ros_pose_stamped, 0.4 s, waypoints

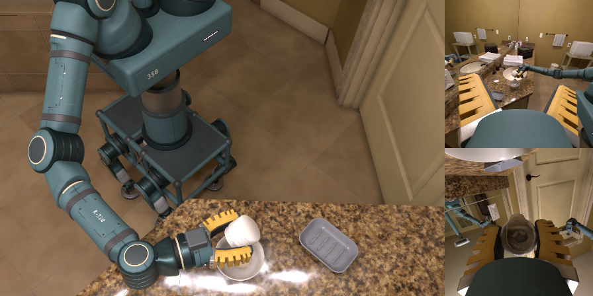R 655 -300 154, 46 89 -4, -89 46 1, 49. L 541 193 470, 18 -98 -7, -98 -18 -11, 87. Camera 834 -550 890, -39 42 -82, 72 70 2
right_pose: {position: {x: 0.6554, y: -0.2996, z: 0.1536}, orientation: {x: -0.370, y: 0.618, z: 0.362, w: 0.592}}
right_gripper: {position: 0.0494}
left_pose: {position: {x: 0.5415, y: 0.1928, z: 0.4701}, orientation: {x: 0.538, y: -0.497, z: 0.547, w: 0.406}}
left_gripper: {position: 0.0870}

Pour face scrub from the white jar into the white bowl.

right_pose: {position: {x: 0.6550, y: -0.2975, z: 0.3763}, orientation: {x: -0.375, y: 0.621, z: 0.356, w: 0.589}}
right_gripper: {position: 0.0405}
left_pose: {position: {x: 0.5401, y: 0.1952, z: 0.4702}, orientation: {x: 0.537, y: -0.496, z: 0.548, w: 0.407}}
